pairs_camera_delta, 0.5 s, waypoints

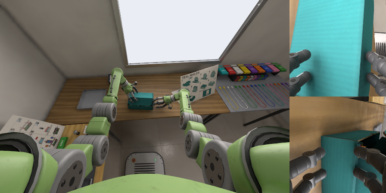R 105 71 893, -83 33 45, -56 -46 -69, 41, tips 19 -25 146, 18 32 148, -18 32 147, -18 -26 146. L -86 -2 847, 43 61 66, 2 73 -68, 80, tips 18 48 147, 18 -48 147, -18 -50 146, -18 53 146. Base. Camera 831, 0 -58 -82

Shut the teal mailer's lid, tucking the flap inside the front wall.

R: position x=-1 y=+7 z=+5 rotation rx=-0.8 ry=+0.9 rz=-0.8 grip=-16 thumb thumb_x=+0 thumb_y=+0 thumb_z=+0 index index_x=+0 index_y=-22 index_z=-6 middle middle_x=+0 middle_y=-22 middle_z=-5 ring ring_x=+0 ring_y=+0 ring_z=+0 | L: position x=+0 y=+1 z=+6 rotation rx=-0.2 ry=+0.0 rz=+0.0 grip=-24 thumb thumb_x=+0 thumb_y=-7 thumb_z=+0 index index_x=+0 index_y=+9 index_z=+0 middle middle_x=+0 middle_y=+12 middle_z=+1 ring ring_x=+0 ring_y=-11 ring_z=+1 | base forward=+0 left=+0 turn_left=+0.0
